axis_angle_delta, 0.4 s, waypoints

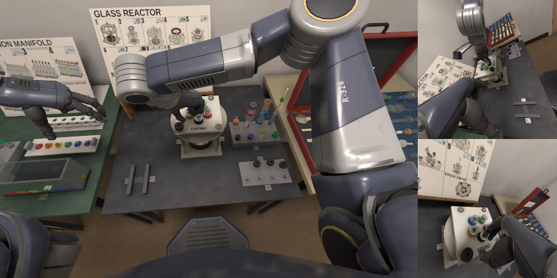R 447 36 215, 0 0 -100, 71 -71 0, 28, tips 16 28 123, 23 70 125, 6 71 124, -10 40 65, -21 39 58. L 368 297 293, 0 -1 -100, -44 90 0, 96, tips 15 11 123, 24 -105 124, 6 -105 125, -10 -40 66, -22 -39 59. Base. Camera 102 -2 612, 53 -5 -84, -8 -100 0

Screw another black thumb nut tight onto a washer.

right position: -0.7 -10.5 -1.9; rotation: 0.00 0.00 1.00 30.3; gripper: 3.7; thumb: -0.1 -0.7 0.1; index: 0.0 0.3 0.1; middle: 0.0 0.2 0.1; ring: 0.0 0.0 0.1; little: 0.0 0.0 0.1
left position: 0.0 -0.1 0.0; rotation: -0.06 -0.73 -0.68 0.2; thumb: 0.0 0.0 0.0; index: 0.0 0.0 0.1; middle: 0.1 -0.1 0.0; ring: 0.0 0.0 -0.1; little: 0.0 0.0 0.0
base: 0.0 0.0 0.0
